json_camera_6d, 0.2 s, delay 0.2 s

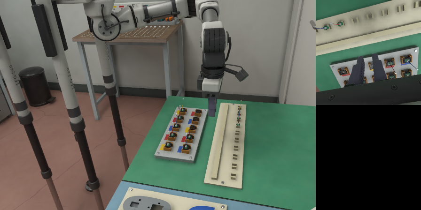R 171 17 849, 8 87 49, -29 49 -82, 18. Base. Camera 1346, -8 -86 -50
{"arm": {"position": [0.171, 0.017, 0.849], "rotation": [0.953, 0.076, -0.292, -0.291, 0.495, -0.819], "gripper": 0.018}, "base": [0.000, 0.000, 0.000]}

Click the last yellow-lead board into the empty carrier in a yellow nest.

{"arm": {"position": [0.249, -0.017, 0.908], "rotation": [0.953, 0.075, -0.294, -0.290, 0.502, -0.815], "gripper": 0.018}, "base": [0.000, 0.000, 0.000]}
